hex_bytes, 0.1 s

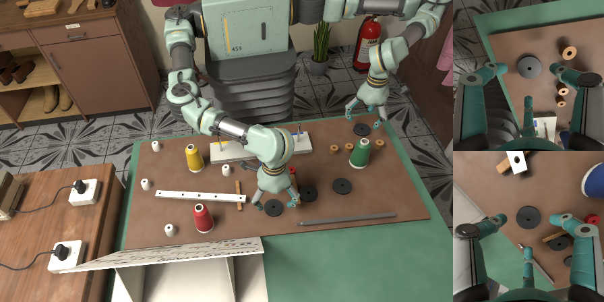R 43 806 485, 0 100 0, 84 0 54, 80, tips 0 -48 147, 41 24 147, -41 24 147. L 381 805 778, 0 100 1, 43 1 -90, 80, tips 0 48 146, 41 -24 147, -41 -24 146. Base. Camera 878, -9 76 64, 99 12 0

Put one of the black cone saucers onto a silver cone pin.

8008008008008008006F180080080080080080080080080080080080080080080070E800800800800800800800800800800800800
